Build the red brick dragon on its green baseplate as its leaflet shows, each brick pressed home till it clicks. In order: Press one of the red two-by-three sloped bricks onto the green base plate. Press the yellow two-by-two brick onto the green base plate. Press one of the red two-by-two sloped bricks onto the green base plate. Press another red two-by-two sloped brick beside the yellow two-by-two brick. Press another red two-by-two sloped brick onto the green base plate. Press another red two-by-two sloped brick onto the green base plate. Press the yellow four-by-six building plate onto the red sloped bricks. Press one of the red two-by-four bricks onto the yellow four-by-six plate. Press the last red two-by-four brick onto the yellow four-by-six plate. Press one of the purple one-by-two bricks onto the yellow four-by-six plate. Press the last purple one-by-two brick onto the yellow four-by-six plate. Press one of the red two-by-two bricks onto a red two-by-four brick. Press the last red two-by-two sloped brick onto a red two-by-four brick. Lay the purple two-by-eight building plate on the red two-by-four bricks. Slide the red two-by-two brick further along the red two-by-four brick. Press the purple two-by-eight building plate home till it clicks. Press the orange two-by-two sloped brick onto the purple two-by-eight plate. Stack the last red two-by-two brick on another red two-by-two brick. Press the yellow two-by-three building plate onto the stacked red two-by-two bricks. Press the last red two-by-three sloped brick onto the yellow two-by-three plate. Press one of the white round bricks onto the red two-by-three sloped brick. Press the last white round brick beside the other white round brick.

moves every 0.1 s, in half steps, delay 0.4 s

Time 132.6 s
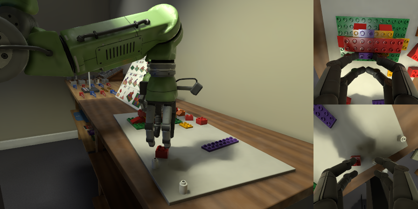C513 R502548370500600500480500402042t518471647i518529646m482528647r482471646e436497333 L497551440500600500591500542026t518520646i518478646m482493642r482507642e423503429

L492524501t500476489i500535483m500517490r500483490
L494516500
L496508501
L498504501
L498500501
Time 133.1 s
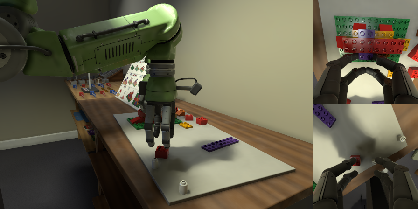C513 R502548370500600500480500402042t518471647i518529646m482528647r482471646e436497333 L497552440501600501591498542025t518520645i518479645m482495641r482506641e422504429

L498498501
hold
hold
R489498523 L497498499t500487496i500519494m500509496r500491496
R479500543 L497496499t500501500i500501500m500501500r500499500
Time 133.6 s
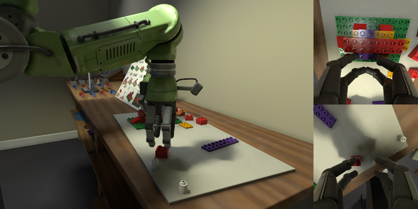C513 R502548370500600500480500402042t518471647i518529646m482528647r482471646e436497333 L497552440500600500591500542025t518520645i518479645m482495641r482506641e423503429

R478506546 Li500499500m500499500r500501500
R483512536 L498496501t500501500i500499500m500499500r500501500
R490512520502500499500 Lt500501499i500499499m500498499r500502499
R496510506 L497494499t500502500i500498500m500498500r500502500
L498478501500498500500t500507500i500494500m500486503r500513503
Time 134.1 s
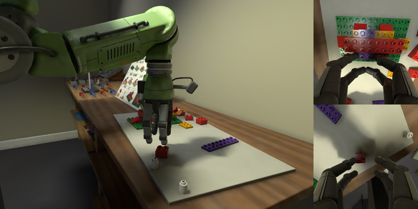C513 R500548376500600500480500402042t518471647i518529646m482528647r482471646e437498333 L497551440500600500591500542028t518522646i518478646m482494642r482507642e422503429

L497462503500490500500t500503500i500496500m500487503
L493462515500470500500t500503501m500486504r500514504
L486474526500448500500t500500501m500490502r500509502
L480482534501432502500i500500501m500493502r500507502
L479486537501424502500
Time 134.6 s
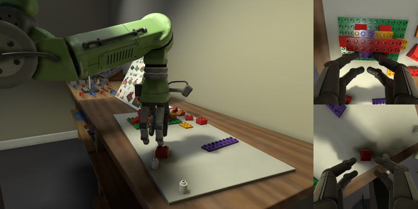C513 R498550379500600500480500402042t518471647i518529646m482528647r482471646e438499333 L497548440500600500590500543037t518527646i518474646m482487643r482514643e423502429

L480490539500420500500
L480492539500420500500
L477494538501420502500m500499500r500501500
L479494537501420502500
L480498539501420502500
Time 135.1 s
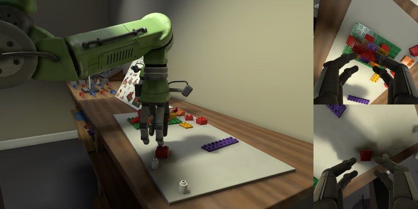C513 R498550379500600500480500402042t518471647i518529646m482528647r482471646e438499333 L493542448500600500555500583039t518527647i518472647m482474646r482526647e422501430

L480498539500420500500
L478498540500420500500
L478498540500420500500
L480498539501420502500
L479500537501422502500
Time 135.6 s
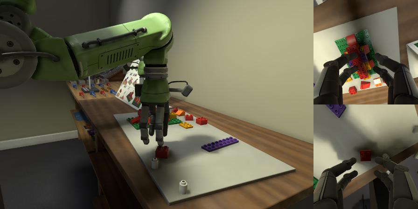C513 R498550379500600500480500402042t518471647i518529646m482528647r482471646e438499333 L488541458500600499486501599039t518527647i518472647m482473646r482527647e421503433

L479500537501422502500
L479500537502420499500
L477502538502420499500
L477502538500420500500
L480500539500420500500
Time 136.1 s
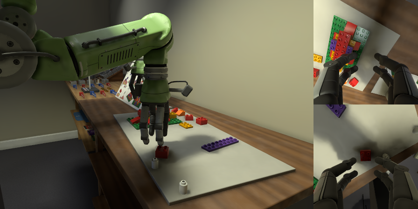C513 R498550379500600500480500402042t518471647i518529646m482528647r482471646e438499333 L483541469500600499424501565039t518527647i518472647m482473646r482527647e420506435

L480502539501420502500
L480502539501420502500
L479504537500420500500
L479504537502420499500
L479504537502420499500
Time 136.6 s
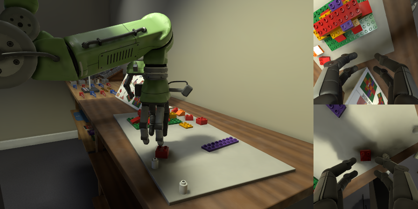C513 R498550379500600500480500402042t518471647i518529646m482528647r482471646e438499333 L478542479500600499400500497039t518527647i518472647m482473646r482527647e419507438

L479504537500420500500
L479508537500420500500
L480510539501420502500
L479510537503422501500
L481514530502434499500
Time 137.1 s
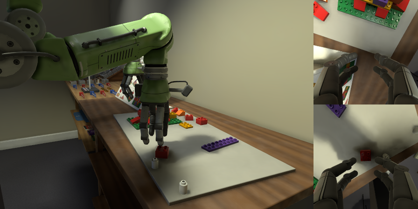C513 R498550379500600500480500402042t518471647i518529646m482528647r482471646e438499333 L473543489500600499427500432039t518527647i518472647m482473646r482527647e419508441

L486516522502450499500
L491510512500472500500
L497502503
hold
hold
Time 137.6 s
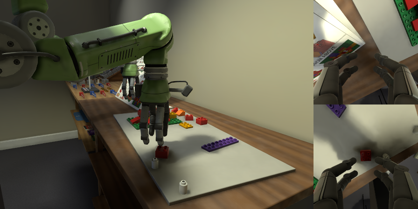C513 R498550379500600500480500402042t518471647i518529646m482528647r482471646e438499333 L468547498500600500484500401039t518527647i518472647m482473646r482527647e420511445

hold
hold
L499500496
R499500498
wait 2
L499498498
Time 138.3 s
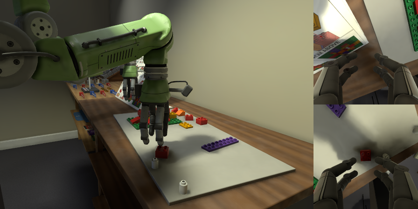C513 R498550379500600500480500402042t518471647i518529646m482528647r482471646e438499333 L468548500500600500492500400039t518527647i518472647m482473646r482527647e420513446

R499500498
R499514498500498500500
R499528496
R499534496
R499532498t500503500i500498500m500497500r500502500
R500524500t500505500i500495500m500495500r500505500
R497516499t500505500
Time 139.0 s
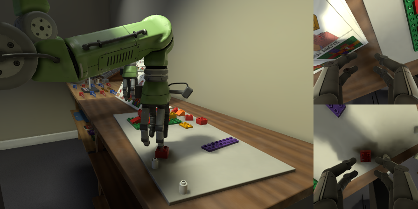C513 R499551379500600500480500402042t518471647i518529646m482528647r482471646e438500333 L468548499500600500492500400039t518527647i518472647m482473646r482527647e420513446

R497508499t500505500i500495500m500495500r500504500
Rt500505500i500495500m500496500r500504500
R499500498t500502499i500497499m500496499r500503499
Rt500510496i500486495m500486495r500515495
R499498498t500517493i500475490m500476490r500524490
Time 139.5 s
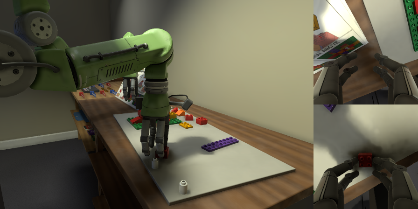C513 R499559379500600500481500402033t518476647i518525646m482524647r482475646e437502333 L468548499500600500492500400039t518527647i518472647m482473646r482527647e420513446

R499494498t500519493i500473489m500476489r500524490
R498478501m500485494r500515494
R498458507500498500500t500516495i500478492m500494498r500506499
R499440534500490500500t500513496i500482494m500498500r500502500
R500434568500482500500t500514495i500480493m500496498r500504498
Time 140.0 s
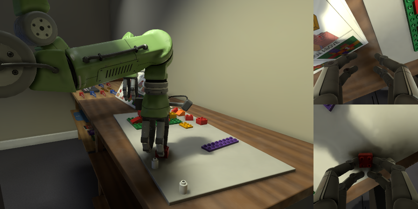C513 R499559379500600500481500402026t518479646i518521645m482506641r482493640e437503333 L468548499500600500492500400039t518527647i518472647m482473646r482527647e420513446

R500440597500476500500t500522491i500469486m500485492r500514492
R500454614500472500500t500524489i500466484m500482490r500518490
R501466623500470500500t500526488i500464483m500481489r500519490
R499472623500470500500
R499478623503470501500
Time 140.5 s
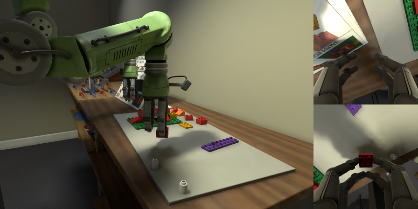C513 R499548386500600500487500401026t518479646i518522646m482506641r482493641e441499336 L468548499500600500492500400039t518527647i518472647m482473646r482527647e420513446

R499484625503470501500
R499490625502470499500
R499496623504470499500
R501504612504472499500
R502512597504476501500
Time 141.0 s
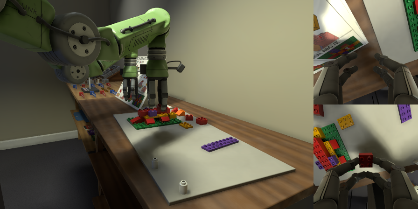C513 R499539418500600499513499401025t518480646i518521646m482505641r482495641e455492357 L468548499500600500492500400039t518527647i518472647m482473646r482527647e420513446

R502522565504484501500
R499528534504490499500
R500524511
R501514502
hold
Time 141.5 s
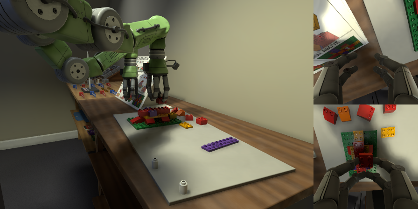C513 R499540450499600499539499408025t518480646i518521646m482505641r482495641e464485381 L468548500500600500492500400039t518527647i518472647m482473646r482527647e420513446

hold
hold
hold
hold
hold
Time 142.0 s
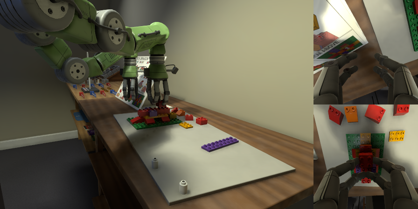C513 R499544453500600500542500409025t518480646i518521646m482505641r482495641e464485384 L468548499500600500492500400039t518527647i518472647m482473646r482527647e420513446

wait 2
R499502498500502500500
R502504499500504500500
R502504499
R499504498
R496504495
R496504495
R499504496
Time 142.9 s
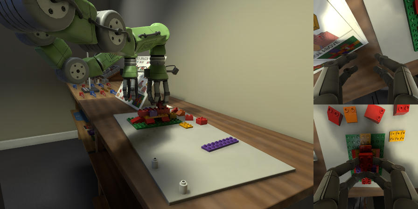C513 R500545454500600500540500409025t518480646i518521646m482505641r482495641e465486384 L468548499500600500492500400039t518527647i518472647m482473646r482527647e420513446

R499508496
R498516494
R497524492
R497532491
R496534489
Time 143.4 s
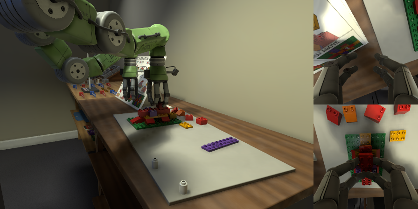C513 R500546453500600500540500409025t518480646i518521646m482505641r482495641e464486384 L468548499500600500492500400039t518527647i518472647m482473646r482527647e420513446

R496534489
hold
R497516492
R498506494
R499498496
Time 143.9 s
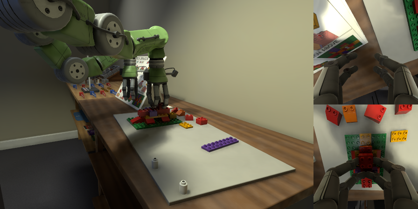C513 R500548453502600502540501409025t518481645i518521646m482505641r482495641e464488384 L467548499500600500492500400039t518527647i518472647m482473646r482527647e420513446

R499494498
R499492498
hold
R499494496
hold
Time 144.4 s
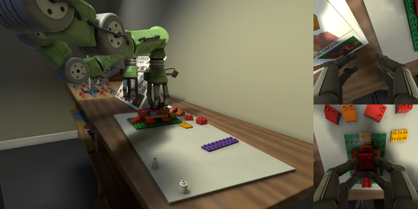C513 R500548453501600500540500409025t518480646i518521646m482505641r482495641e464487384 L468548500500600499492499400039t518527647i518472647m482473646r482527647e420513446

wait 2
R499496498
R499494498t500519493i500472488m500486493r500514493
R499492498t500507498i500490497m500495498r500505498
Rt500499500i500501500m500501500r500499500
Rr500499500
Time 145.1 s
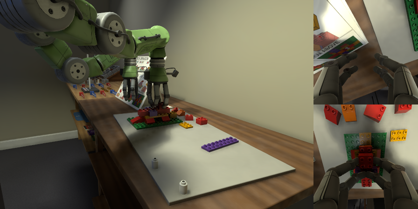C513 R500547453500600500540500408025t518480646i518521646m482505641r482495641e464487384 L468548499500600500492500400039t518527647i518472647m482473646r482527647e420513446

Rt500499500i500501500m500501500r500499500
R499496498t500498500i500501500m500502500r500498500
R499492496t500494500i500505500m500508501r500492501 L502496493500502500500
R500476494t500493500i500507500m500515503r500485503 L513484476500514500500
R505462485t500496500i500505500m500516504r500484504 L527472455502530499500
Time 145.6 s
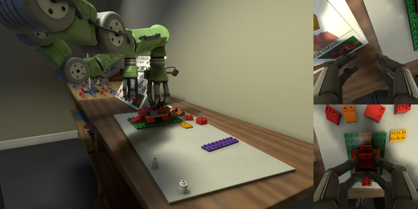C513 R500546453500600500540500408030t518478646i518524646m482507642r482493642e465486384 L468548499500600500492500400039t518527647i518472647m482473646r482527647e420513446

R523458456500498500500i500501500m500513503r500487503 L545468429502550499500
R543468422500494500500m500508502 L559472409500568500500
R557482402500494500500i500498500r500496501 L566478405500578500500
R561494396500492500500 L566484411500582500500
R562502393498492501500 L564488423498582501500
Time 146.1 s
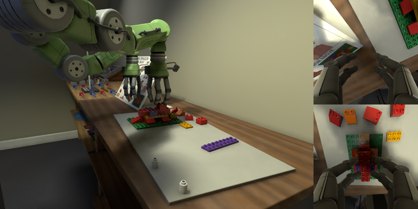C513 R501541452500600500541500409042t518471646i518530647m482522645r482478645e465485384 L472544494500600500478500403039t518527647i518472647m482473646r482527647e420511444

R560506394498492501500m500501500r500499500 L560490435497582499500
R560510394498494501500 L555492445499582498500
R560514394498494501500 L552494454499580498500
R560518394498494501500 L549494466499580498500
R560524399499492498500 L546496475499582498500
